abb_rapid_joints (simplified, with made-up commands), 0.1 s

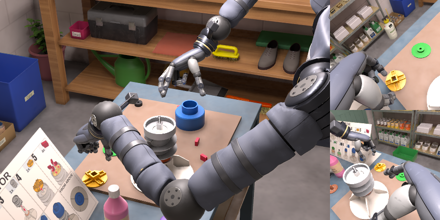R joints 116 55 -144 117 -8 4 150, 471 -123 223, -21 65 -73, 95 31 0, 96, tips 15 -9 124, 23 102 126, 6 103 125, -10 40 65, -22 40 59. L joints 48 28 -48 84 49 -63 21, 630 104 132, -8 -17 -98, -93 36 1, 23, tips 15 -20 124, 15 -74 126, 6 -43 75, -10 -41 66, -22 -39 60. Torso joints 708. Base. Camera 17 1151 1040, 31 -78 -54, -94 -35 -4
T_ROB_R: MoveAbsJ [115.5,55.0,-144.1,117.1,-7.5,3.6,150.4], v10, fine, tool0;
T_ROB_R: g_MoveTo 96.0;
T_ROB_R: Set_thumb [15.1,-9.4,123.9];
T_ROB_R: Set_index [23.4,101.7,125.7];
T_ROB_R: Set_middle [6.1,103.2,125.4];
T_ROB_R: Set_ring [-9.7,40.5,65.4];
T_ROB_R: Set_little [-21.6,39.9,58.6];
T_ROB_L: MoveAbsJ [48.0,27.8,-48.3,83.7,49.0,-63.3,20.9], v10, fine, tool0;
T_ROB_L: g_MoveTo 23.0;
T_ROB_L: Set_thumb [14.6,-20.3,124.0];
T_ROB_L: Set_index [15.2,-73.6,125.6];
T_ROB_L: Set_middle [6.4,-43.1,74.5];
T_ROB_L: Set_ring [-10.2,-40.5,66.5];
T_ROB_L: Set_little [-21.6,-39.1,59.9];
Set_torso [708.4];
Set_base [0.0,0.0,0.0];

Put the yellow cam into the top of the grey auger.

T_ROB_R: MoveAbsJ [112.5,66.7,-143.4,118.7,-7.5,4.0,147.8], v500, fine, tool0;
T_ROB_R: Set_thumb [15.2,-9.0,124.1];
T_ROB_R: Set_index [23.5,103.4,125.1];
T_ROB_R: Set_middle [6.1,103.4,125.4];
T_ROB_R: Set_ring [-9.8,40.0,66.1];
T_ROB_R: Set_little [-21.6,38.9,59.6];
T_ROB_L: MoveAbsJ [50.0,22.3,-51.3,72.8,47.3,-58.4,13.5], v500, fine, tool0;
T_ROB_L: g_MoveTo 23.2;
T_ROB_L: Set_thumb [14.4,-20.6,124.0];
T_ROB_L: Set_index [14.8,-73.2,124.8];
T_ROB_L: Set_middle [6.3,-43.1,74.7];
T_ROB_L: Set_ring [-10.3,-40.5,66.6];
T_ROB_L: Set_little [-21.1,-38.6,59.1];
